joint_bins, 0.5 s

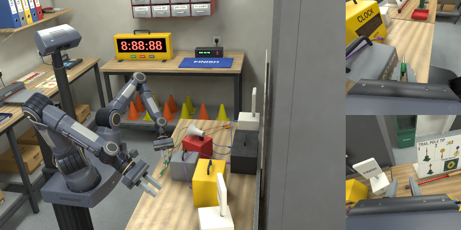R joints 53 1 38 120 76 -7 84, 505 -359 1151, 81 -14 -57, -17 -98 0, 32. L joints 74 54 48 124 -10 19 70, 373 181 901, 29 -74 -61, -95 -27 -12, 12. Torso joints 586. Base. Camera 873 -1304 1957, -25 86 -45, 97 24 -8

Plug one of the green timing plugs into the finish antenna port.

128 128 128 128 128 128 128 74 77 126 117 152 143 76 148 0 128 128 128 128
